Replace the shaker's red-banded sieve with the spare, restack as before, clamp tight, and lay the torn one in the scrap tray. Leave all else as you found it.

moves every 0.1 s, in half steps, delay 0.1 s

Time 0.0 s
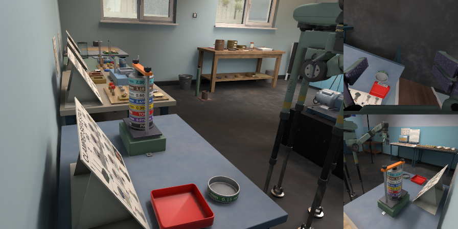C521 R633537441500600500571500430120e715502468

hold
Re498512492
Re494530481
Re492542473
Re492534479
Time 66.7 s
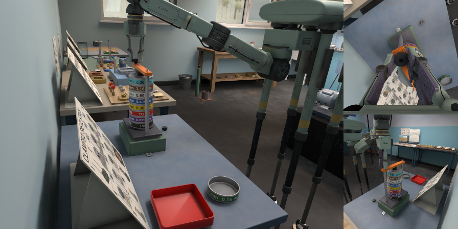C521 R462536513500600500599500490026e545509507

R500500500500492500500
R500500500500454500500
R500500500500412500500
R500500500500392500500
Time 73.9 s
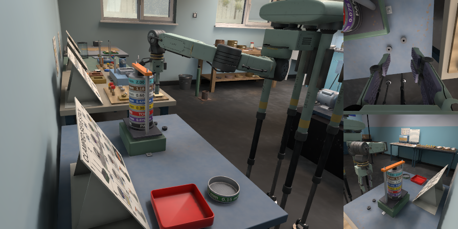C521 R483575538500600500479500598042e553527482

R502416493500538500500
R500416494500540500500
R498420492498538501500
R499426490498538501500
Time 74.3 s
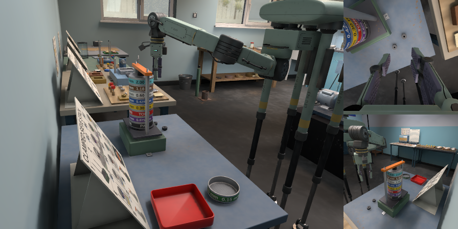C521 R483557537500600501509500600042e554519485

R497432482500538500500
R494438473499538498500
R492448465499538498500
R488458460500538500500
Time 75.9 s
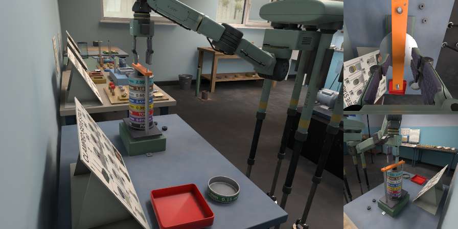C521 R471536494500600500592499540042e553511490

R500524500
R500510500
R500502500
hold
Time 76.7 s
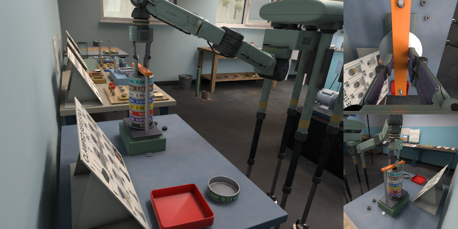C521 R470539493500600500592500538027e553512489

R505464503
R524474510
R545484520
R571500529e561496430
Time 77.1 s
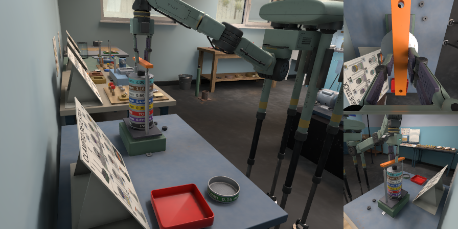C521 R472533494500600499592500538027e554510489

R585518535502504499500e571502423
R583548534504512499500
R569570528503516497500e555524440
R555590523501518498500e550520452
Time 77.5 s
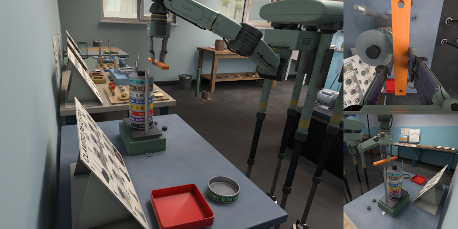C521 R490539501499600499594501533027e571512471

R546596522501520498500e538530460
R539602518501520498500
R531604514502518499500
R528604511502518499500
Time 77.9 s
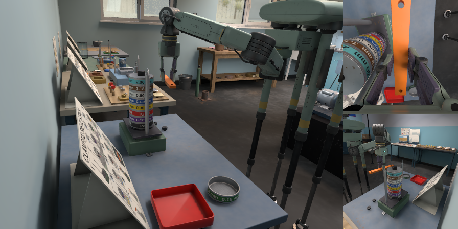C521 R499560505500600499598500520027e577520463

R528602511502518499500
R526604511502518499500
R524604512500520500500
R524602510500518500500
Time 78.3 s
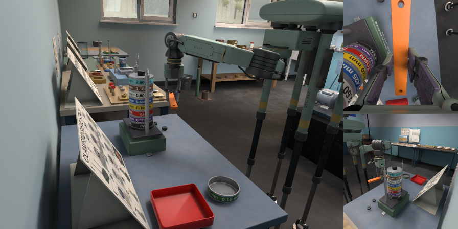C521 R505583507500600500600500506027e581532458

R526602509500518500500
R524602510500518500500
R523602508500518500500
R518594505500514500500
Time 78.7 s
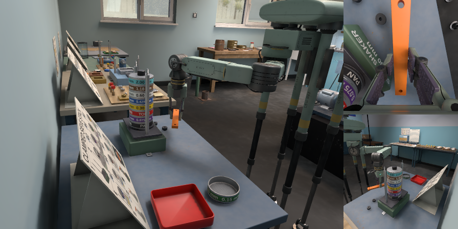C521 R509602509500600500600500494027e583540456

R511578503500508500500
R505552503
R501530502
R500518500
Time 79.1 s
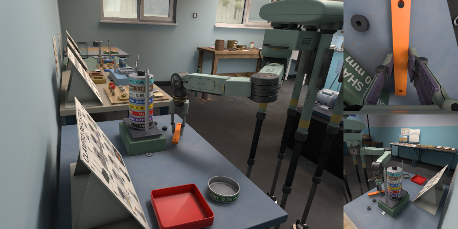C521 R512620510500600500599500487027e583549456

R500516500
R500508500
R500504500500500500514
R500500500
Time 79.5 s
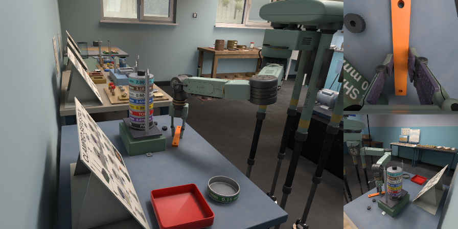C521 R512623510500600500599500487027e583550456

R500496500500500500532e502506499
R500482500
R500468500500500500540
R500454500500500500540
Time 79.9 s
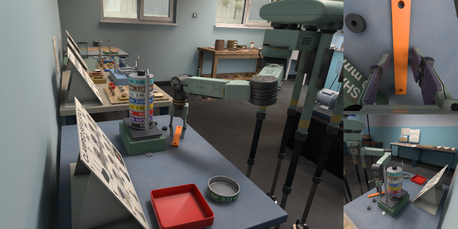C521 R512622510500600500599500487048e584550456

R500446500500500500540
R500452500500500500540
R500464500500500500540
R500482500500500500537
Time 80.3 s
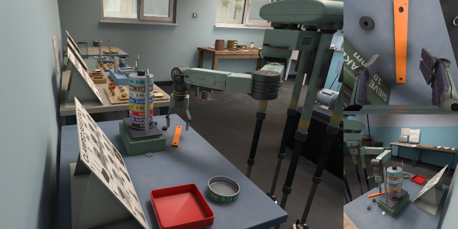C521 R512611510500600500599500487083e584545455

hold
hold
hold
hold
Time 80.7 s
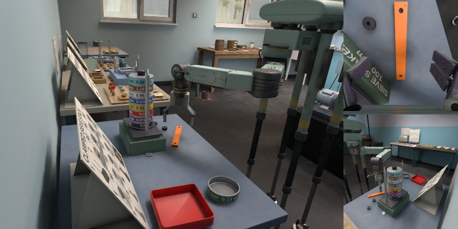C521 R512609510500600500599500487118e584544455

R499502504502500499500
R499502511506500500500
R500504523513502502500e505504496
R502506535518504505500e510498493
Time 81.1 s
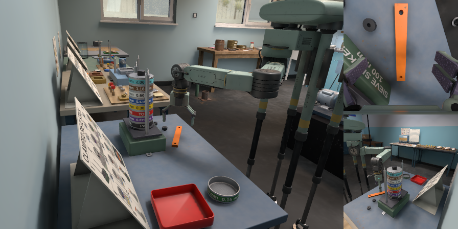C521 R512609511500600502599500487120e584544455

R503504545523504506500e512498492
R502502558529502508500e516500491
R501498568538502510500e519504492
R502490577543500510500e524504489
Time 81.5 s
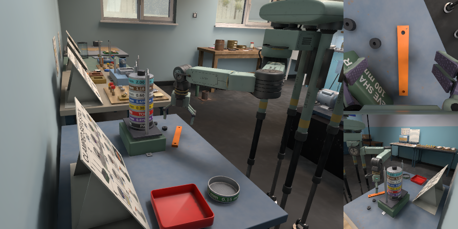C521 R513610523495598522599508486120e587544454

R501482581545498512500e528506488
R498472584550494514500e528508490
R493458583555490517500e534508488
R487448577556486519500e536508487
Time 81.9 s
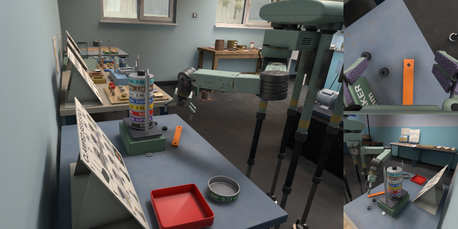C521 R513607538487587548598519491120e591545452

R482438566558480519500e535508490
R475428551556476519500e536508489
R470422534556468519500e539512491
R464424513553464518500e539512491
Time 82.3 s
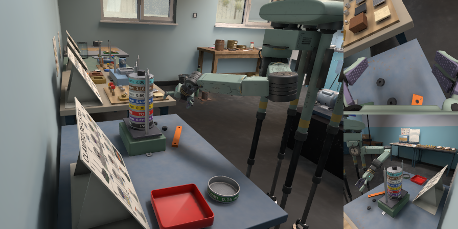C521 R509594552468558575594531516120e598545450

R460428491548458515500e541510490
R456430469546452514500e540512493
R456440450543448512500
R459454433538446510500e536514496
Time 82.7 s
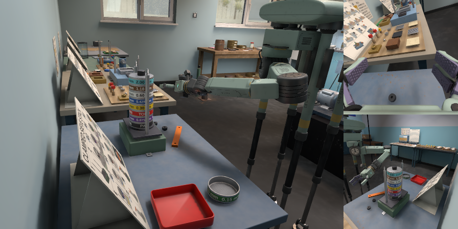C521 R501578552440526576580528553120e606546448

R466468420531446506500e536512496
R474482412525446501500e536512496
R483496407520448498500
R491506407518450497500
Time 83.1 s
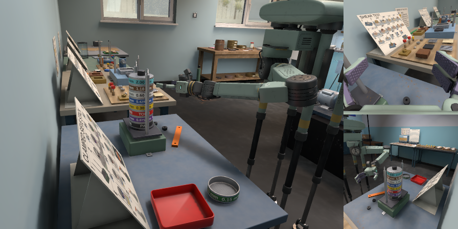C521 R493571536414508551552515584120e613547447

R499514413513454494500e525506499
R505520419510458493500
R511520430508464491500
R514518442504468493500e511500501
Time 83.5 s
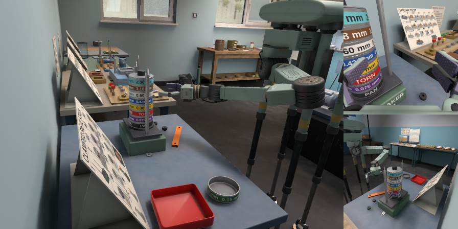C521 R493574516402508520520504598120e619549447

R513518452502474493500
R511514466503482495500
R506510477501488498500
R504504491501494498500
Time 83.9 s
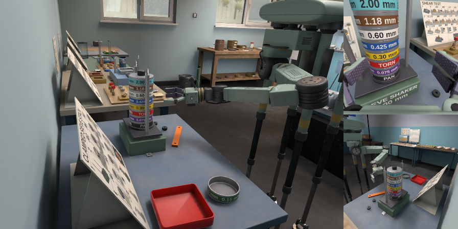C521 R495577506401513501501500600120e622548447

R501502498
hold
hold
hold
